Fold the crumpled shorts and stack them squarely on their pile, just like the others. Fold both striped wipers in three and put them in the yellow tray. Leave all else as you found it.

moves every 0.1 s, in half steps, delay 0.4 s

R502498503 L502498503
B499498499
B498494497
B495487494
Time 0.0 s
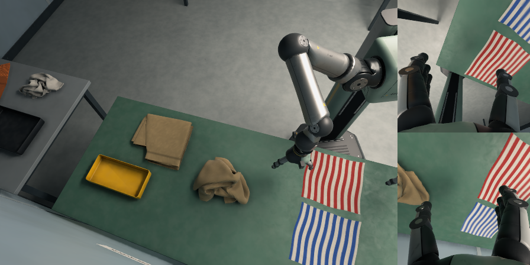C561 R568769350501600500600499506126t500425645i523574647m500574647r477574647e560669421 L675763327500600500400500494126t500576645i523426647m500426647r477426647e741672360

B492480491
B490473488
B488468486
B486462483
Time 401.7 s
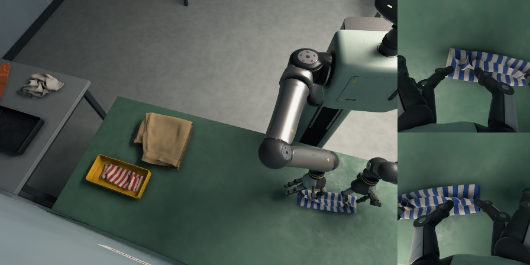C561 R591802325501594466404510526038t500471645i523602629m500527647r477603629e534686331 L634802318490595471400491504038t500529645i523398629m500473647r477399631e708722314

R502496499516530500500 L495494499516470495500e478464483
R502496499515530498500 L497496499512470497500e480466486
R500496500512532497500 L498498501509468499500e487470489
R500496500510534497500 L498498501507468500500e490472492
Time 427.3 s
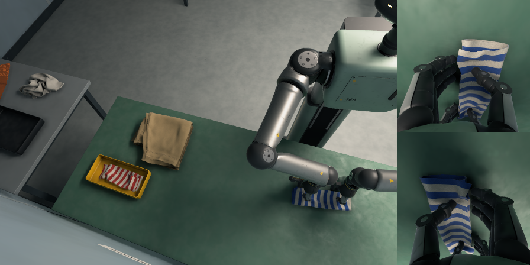C561 R590814334500600499517501599029t500476644i523523647m500523647r477523646e527704337 L626813329500600500483500402030t500525645i523477647m500477647r477477647e686708305

Rt500506501i500493500m500493500r500494500 Lt500494500i500507500m500508500r500507500
Rt500509501i500490500m500490500r500490500 Lt500490500i500510500m500511500r500510500
Rt500507500i500494500m500495500r500490500 Lt500489500i500506500m500506500r500506500
Rt500505500i500494500m500494500r500495500 Lt500495500i500506500m500505500r500506500
Rt500501500i500499500m500499500r500500499 Lt500495500
Rt500511496i500494498m500493498r500496498 Lt500491497i500506498m500507498r500506498
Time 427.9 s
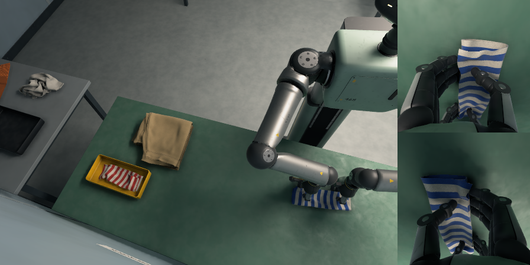C561 R590814334500600499517501599022t500479645i523518647m500518647r477520646e527704337 L626813329500600499483499402022t500522645i523481647m500482647r477481647e686708305

Rt500521490i500489495m500488495r500490496 Lt500482492i500511496m500512496r500510496
Rt500526486i500486494m500485494r500486495 Lt500480490i500511495m500513495r500511495
Rt500518490r500490496 Lt500489495i500507498m500509497r500507498
Rt500513493i500495498m500489496r500495498 L501500502t500494497i500501500m500507497r500501500
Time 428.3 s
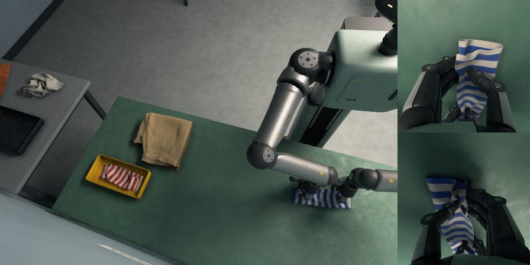C561 R590814334500600499517501599013t500483645i523513647m500514647r477514646e527704337 L626813329500600499483499402009t500514645i523488647m500488647r477488647e686708305

Rt500510496i500499501m500490497r500497500 Lt500497499i500498501m500506498r500499501
Rt500507497i500501501m500491497r500499500 Lt500499500i500497501m500505498r500498501
Rt500506498i500502501m500492498r500500501 Lt500501501i500497502m500504499r500497502
Rt500503499i500502501m500493498 Lt500502501i500497502
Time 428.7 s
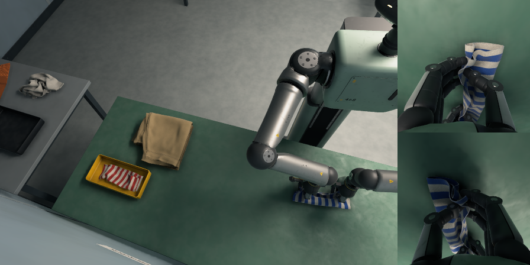C561 R590814334500600500517500599000t500494641i523502642m500511646r477505643e527704337 L626814329500600500483500402000t500507642i523497643m500490647r477496644e686708305

Rt500501500i500503501m500494498r500501501 Lm500503499r500498501
Rt500499501i500503502m500495499r500502501 Lt500502501
Rt500498501m500496499 Lt500502501i500499500
Rt500497501i500502501r500502501 Lr500499500
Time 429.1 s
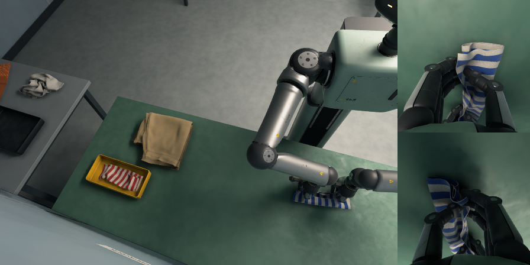C561 R590814334500600500517500599000t500494642i523503644m500512647r477506644e527704337 L626814329500600500483500402000t500508643i523494645m500490647r477493646e686708305

Rt500497501m500497499 Lt500503501i500499500
hold
Rt500498501i500501500r500501500 Lt500503502m500502500
Rt500498502
Rm500499500
Rt500500501i500499500m500497499r500499500 Lt500500501i500501500m500503499r500501500
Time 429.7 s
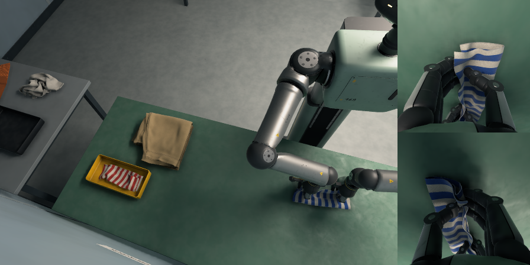C561 R590814334500600500517500599001t500492643i523507646m500510647r477509646e527704337 L626814329500600500483500402000t500509643i523492646m500491647r477492646e686708305

Rt500503499i500497499m500496498r500498499 Lt500497499i500502499m500505498r500503499
Rt500507497i500495498m500493497r500495498 Lt500493497i500504498m500507497r500505498
Rt500507497 Lt500493497i500505498
Rr500497499
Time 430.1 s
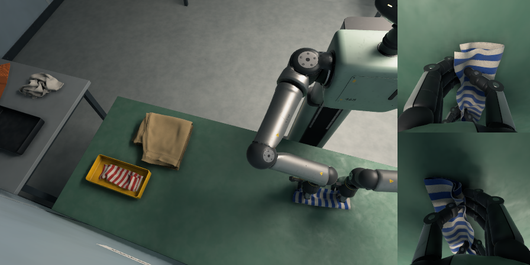C561 R590814334500600500517500599002t500491644i523508646m500511647r477509646e527704337 L626814329500600500483500402000t500509644i523492646m500491647r477491646e686708305

Rm500493498
Li500501500
hold
hold
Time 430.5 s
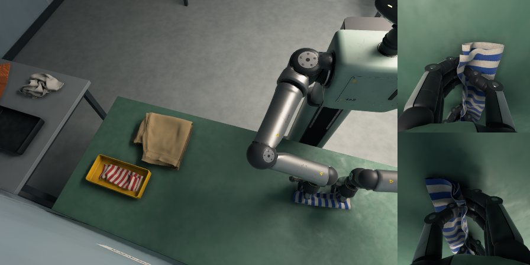C561 R590814334500600499517501599000t500493643i523505645m500510647r477506645e527704337 L626814329500600500483500402000t500508643i523496645m500491647r477495645e686708305

hold
R501496502 L501496502
R500490500 L500490500
R499482498 L499482498t500493497
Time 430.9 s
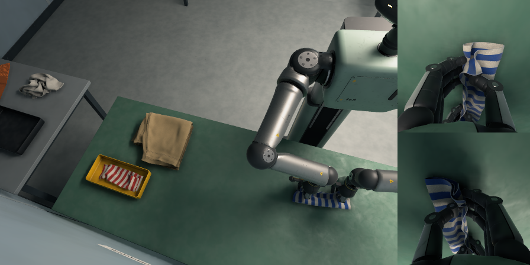C561 R590814334500600499517501599000t500493643i523505645m500510647r477506645e527704337 L626814329500600500483500402000t500508643i523496645m500491647r477495645e686708305

R501476497 L501476497m500508497
R501472497 L501474497
R501472497 L501474497
R500472496 L500474496
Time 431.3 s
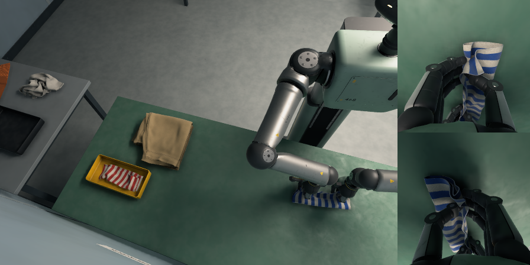C561 R590813334500600500517500599000t500493643i523505645m500510647r477506645e527704337 L626812329500600500483500402000t500508643i523497645m500491647r477495645e686707305

R500476496 L501476497
R499482498e498482497 L502480499r500501500
R500486500 L500486500
hold
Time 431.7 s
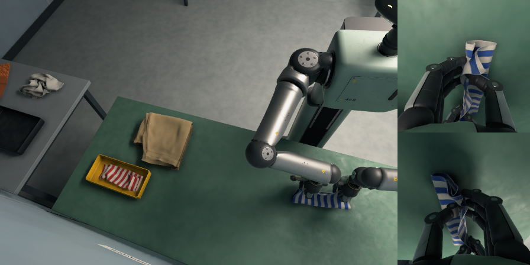C561 R590807333500600500517500599000t500493643i523504645m500510647r477506645e526700337 L626807328500600500483500402000t500508643i523497645m500491647r477496645e687704304

hold
hold
R500488493 L500488493
R500476481 L500476481
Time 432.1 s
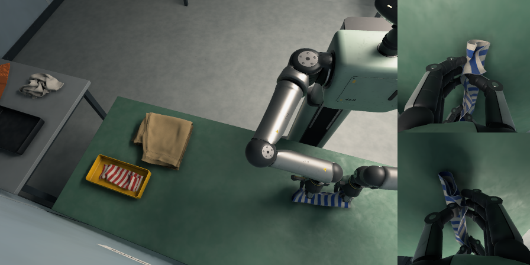C561 R590803332500600500517500599000t500493643i523504645m500510647r477506645e525697337 L626803327500600500483500402000t500508643i523497645m500491647r477496645e688702304

R498466471500498500500 L498466471500498500500
R498460462 L497460464e500452493
R496456455 L497458457500498500500e498436492
R496456451500498500500 L497458453500498500500
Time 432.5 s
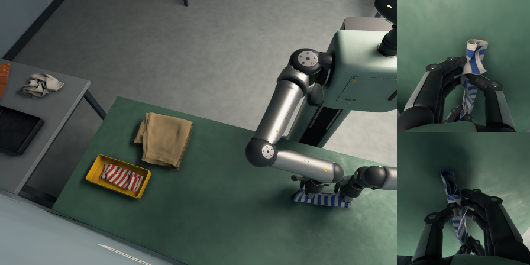C561 R590802331500600500517500599000t500493643i523504645m500510647r477506645e525696337 L625802326500600500483500401000t500508643i523497645m500491647r477496645e688701304

R494462445 L497462448500498500500
R495468442500498500500 L496468444500498500500
R495474438500498500500 L496474439500498500500
R495478438500498500500 L495478438500498500500
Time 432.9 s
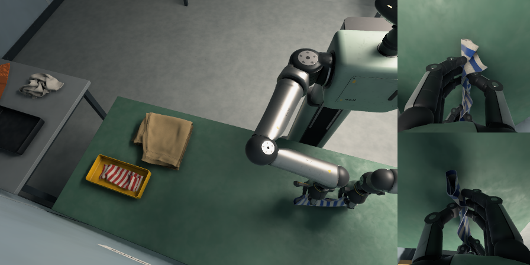C561 R589793322500600500516500599000t500493643i523504645m500510647r477506645e525690336 L625794317500600500484500401000t500508643i523497645m500491647r477496645e688691302

R495480435500498500500 L495480438500496500500
R495482435498498501500 L495482438
R494484436498498501500e527484486 L496484437498498501500
R494484436500496500500 L496486437497498499500
